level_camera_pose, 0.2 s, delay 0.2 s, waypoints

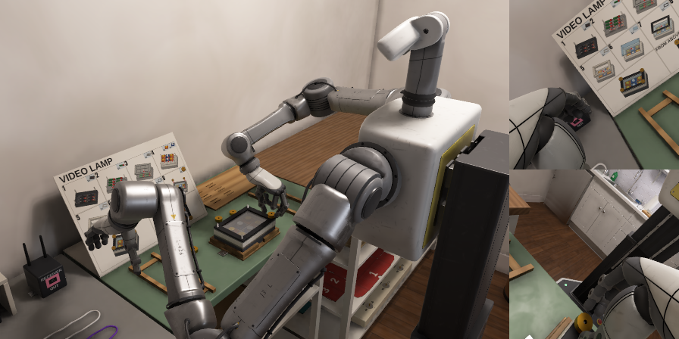R 58 742 1193, 1 100 -2, 91 -2 -42, 27, tips 15 28 134, 26 70 136, 7 72 135, -11 45 63. L -312 668 865, 0 100 0, 78 0 -63, 104, tips 7 24 126, 25 -126 126, 7 -126 127, -11 -127 123. Base. Camera 830, 0 45 89, 100 -1 0
R514685548501600498591498458027t500500500i500500500m500500500r500500500 L422667466500600500578500437104t500500500i500500500m500500500r500500500 B500500500

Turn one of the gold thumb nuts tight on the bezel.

R515685548502600501585498552028i500502500m500501500r500499507 Lt500499500m500501500
